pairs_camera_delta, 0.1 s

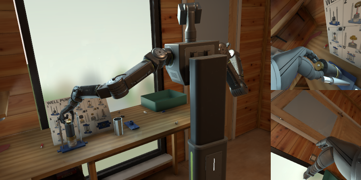R 619 -315 1703, -87 -18 45, 48 -11 87, 81, tips 13 -10 103, 18 89 104, 3 90 105, -11 90 102, -24 88 86. L -408 191 1265, 8 96 26, 99 -11 12, 35, tips 13 -16 105, 19 -63 105, 5 -63 105, -8 -33 54, -18 -34 48. Base. Camera 656, -8 -96 -26

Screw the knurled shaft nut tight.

R: position x=+0 y=+0 z=+0 | L: position x=+0 y=+0 z=+1 rotation rx=-1.5 ry=-18.3 rz=-4.9 grip=-1 thumb thumb_x=+0 thumb_y=-1 thumb_z=+0 index index_x=+0 index_y=+0 index_z=+0 middle middle_x=+0 middle_y=+0 middle_z=+0 little little_x=+1 little_y=+1 little_z=+2 | base forward=+0 left=+0 turn_left=+0.0
